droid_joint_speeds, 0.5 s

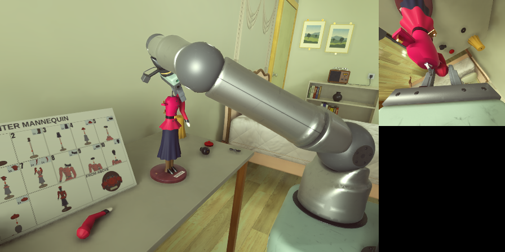R joints -42 66 -91 84 -144 -71 -101, 598 -150 318, -5 -60 -80, 89 -40 24, 33. Torso joints 470. Base. Camera 74 651 487, 49 -82 -29, -85 -52 7

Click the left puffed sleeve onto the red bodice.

[0.00, 0.03, 0.03, 0.03, 0.02, 0.04, 0.01, 0.75, -0.001, 0.000, 0.000, 0.000]
